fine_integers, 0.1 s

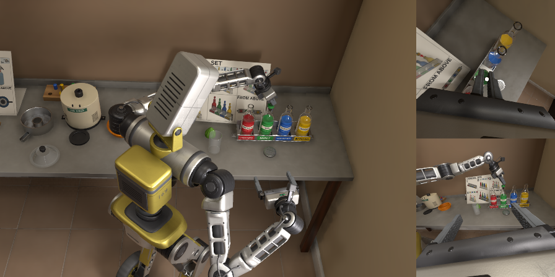R 249 -323 300, 65 75 -16, 76 -64 8, 110. L 659 -71 226, 45 -24 -86, -48 -88 0, 9. Base. Camera -707 -684 1588, 55 38 -75, 62 -78 6
24865,-32296,30001,-18523,-9323,-16385,11000,65919,-7091,22573,28222,-7175,7683,941,0,0,0

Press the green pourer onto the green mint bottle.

24983,-32326,29937,-18531,-9310,-16369,11000,65951,-7114,21908,28269,-7189,7564,0,-28,-3,-2
